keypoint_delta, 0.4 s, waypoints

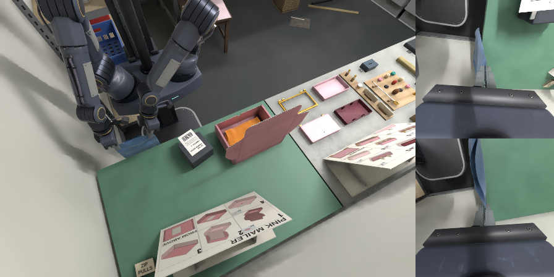R -412 811 377, 1 99 -12, 39 -11 -91, 2. L -279 813 436, -21 95 -23, 49 -10 -87, 2. Base. Camera 1754, -3 89 45, 100 3 0

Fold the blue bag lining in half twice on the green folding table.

R534509433502500485506495477 L536508427500500498504500491
